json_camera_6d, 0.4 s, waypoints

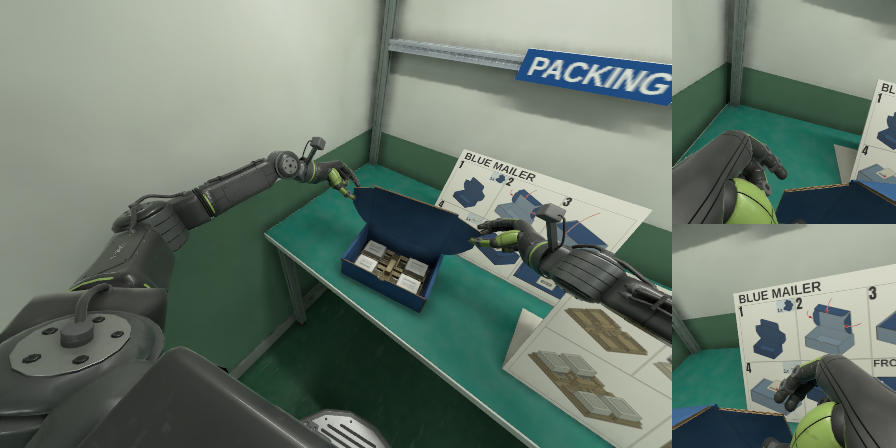R 344 26 581, -53 6 84, 72 -49 49, 34, tips 15 22 124, 23 72 125, 6 71 125, -9 40 66, -22 39 59. L 53 -101 707, 73 61 31, -28 68 -67, 28, tips 15 -17 124, 15 -77 126, 6 -44 74, -10 -40 66, -22 -39 59. Base. Camera 627, 0 -70 -71
{"right": {"position": [0.344, 0.026, 0.581], "rotation": [-0.441, -0.872, -0.214, 0.723, -0.486, 0.491], "gripper": 0.034, "thumb": [0.015, 0.022, 0.124], "index": [0.023, 0.072, 0.125], "middle": [0.006, 0.071, 0.125], "ring": [-0.009, 0.040, 0.066], "little": [-0.022, 0.039, 0.059]}, "left": {"position": [0.053, -0.101, 0.707], "rotation": [0.626, -0.401, -0.669, -0.283, 0.683, -0.674], "gripper": 0.028, "thumb": [0.015, -0.017, 0.124], "index": [0.015, -0.077, 0.126], "middle": [0.006, -0.044, 0.074], "ring": [-0.010, -0.040, 0.066], "little": [-0.022, -0.039, 0.059]}, "base": [0.000, 0.000, 0.000]}

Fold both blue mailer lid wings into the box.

{"right": {"position": [0.338, 0.027, 0.588], "rotation": [-0.440, -0.872, -0.214, 0.724, -0.485, 0.490], "gripper": 0.024, "thumb": [0.015, 0.027, 0.124], "index": [0.023, 0.065, 0.125], "middle": [0.006, 0.065, 0.125], "ring": [-0.010, 0.039, 0.066], "little": [-0.022, 0.040, 0.059]}, "left": {"position": [0.060, -0.092, 0.709], "rotation": [0.626, -0.400, -0.669, -0.283, 0.683, -0.673], "gripper": 0.018, "thumb": [0.015, -0.023, 0.124], "index": [0.015, -0.067, 0.126], "middle": [0.006, -0.044, 0.074], "ring": [-0.010, -0.040, 0.065], "little": [-0.021, -0.039, 0.059]}, "base": [0.000, 0.000, 0.000]}
